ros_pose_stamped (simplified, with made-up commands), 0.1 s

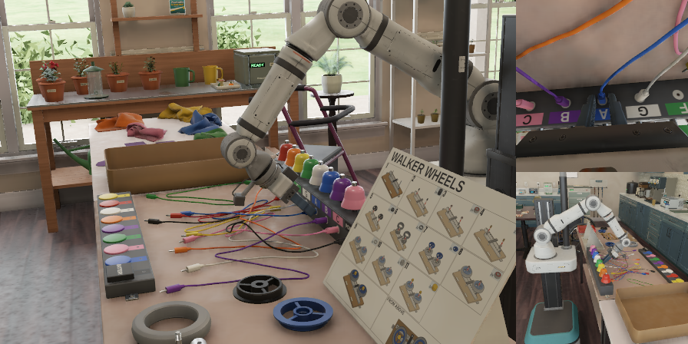R 82 426 841, 3 -71 -70, 100 4 0, 21. Base. Camera -1252 827 1302, 95 -20 -26, -22 -97 -4
pose: {position: {x: 0.0817, y: 0.4256, z: 0.8407}, orientation: {x: 0.638, y: 0.666, z: -0.267, w: 0.279}}
gripper: {position: 0.0205}
base: {forward: 0.0000, left: 0.0000, turn_left: 0.000}

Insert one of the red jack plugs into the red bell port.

pose: {position: {x: 0.0822, y: 0.4278, z: 0.8475}, orientation: {x: 0.635, y: 0.669, z: -0.266, w: 0.280}}
gripper: {position: 0.0255}
base: {forward: -0.0002, left: 0.0000, turn_left: 0.000}
